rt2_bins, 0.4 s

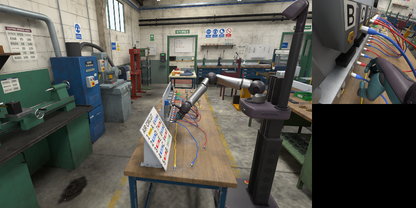R 680 -75 80, 42 -3 -91, -6 -100 0, 15, tips 17 26 107, 17 68 108, 7 44 71, -10 40 62, -22 39 56. Base. Camera 632 1364 709, 14 -94 -31, -99 -15 -2

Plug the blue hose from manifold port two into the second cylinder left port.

0 96 170 139 129 129 156 216 128 128 128 128 128 128 128 128 128 128 128 129 128 128 129 128 128 128
